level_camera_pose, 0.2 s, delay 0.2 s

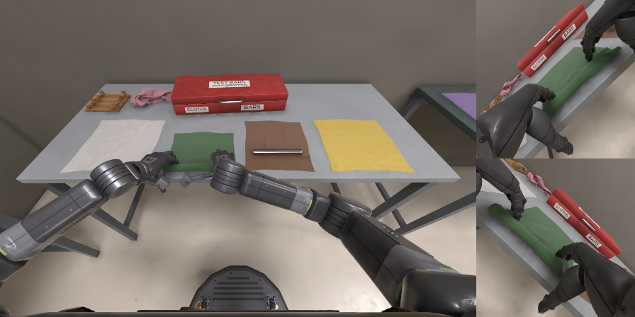R -66 520 365, -4 98 17, -21 -18 96, 96, tips 15 -12 123, 21 97 126, 4 106 125, -12 107 121, -28 103 103. L -240 519 357, 4 98 17, -20 18 -96, 96, tips 15 12 123, 20 -98 126, 4 -106 125, -13 -107 122, -28 -105 102. Base. Head 0 49. Camera 1396, 0 77 64, 100 0 0
R483630341496598517479482596096t500500500i500500500m500500500r500500500l500500500 L440630339504598517480518404096t500500500i500500500m500500500r500500500l500500500 B500500500 E500500

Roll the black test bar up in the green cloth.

R483631343497599515479485597096i500509498r500501500l500501499 L440631341503599515479515403096t500500501i501501501
